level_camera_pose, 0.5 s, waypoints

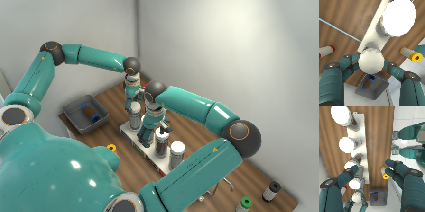R 11 825 606, -1 100 0, -74 0 -67, 61, tips 0 -40 146, 12 38 147, -12 38 147. L -82 923 844, 0 100 0, -38 0 -93, 47, tips 0 32 145, 12 -33 147, -12 -31 146. Base. Camera 1128, 3 73 68, 100 -4 0
R503706401499600500426500433061t500500500i500500500m500500500 L480731461500600500462500407047t500500500i500500500m500500500 B500500500

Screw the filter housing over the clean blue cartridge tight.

R503706402499600500426500433062 L480731461500600501401500483032t500462484i500534488m500530490
